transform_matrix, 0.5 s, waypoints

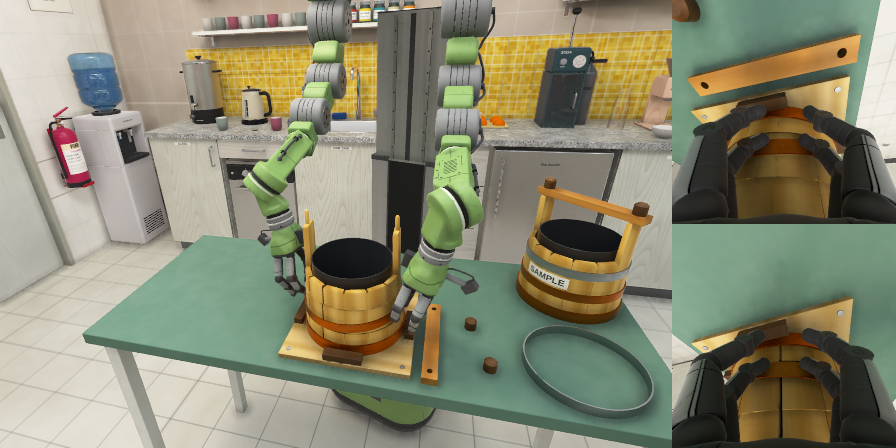R 556 32 869, -3 32 -95, -100 -6 1, 40, tips 19 -28 146, 18 28 147, -18 27 146, -18 -25 145. L 540 285 877, 1 -26 -97, 100 7 -1, 40, tips 18 28 147, 18 -28 147, -18 -25 145, -18 26 146. Base. Camera 1118 516 1370, -74 -52 -43, -56 83 -4
right matrix: 0.051 -0.998 -0.030 0.556 -0.944 -0.058 0.324 0.032 -0.325 0.012 -0.946 0.869; gripper: 0.040; thumb: 0.019 -0.028 0.146; index: 0.018 0.028 0.147; middle: -0.018 0.027 0.146; ring: -0.018 -0.025 0.145
left matrix: -0.067 0.998 0.010 0.540 0.963 0.067 -0.260 0.285 -0.260 -0.008 -0.965 0.877; gripper: 0.040; thumb: 0.018 0.028 0.147; index: 0.018 -0.028 0.147; middle: -0.018 -0.025 0.145; ring: -0.018 0.026 0.146
base: 0.000 0.000 0.000

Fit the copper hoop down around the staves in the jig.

right matrix: 0.054 -0.998 -0.021 0.554 -0.956 -0.058 0.288 0.039 -0.289 0.005 -0.957 0.871; thumb: 0.019 -0.027 0.146; middle: -0.018 0.026 0.147; ring: -0.018 -0.026 0.147
left matrix: -0.057 0.998 0.020 0.540 0.952 0.060 -0.300 0.282 -0.301 0.002 -0.954 0.871; middle: -0.018 -0.028 0.147; ring: -0.018 0.026 0.147
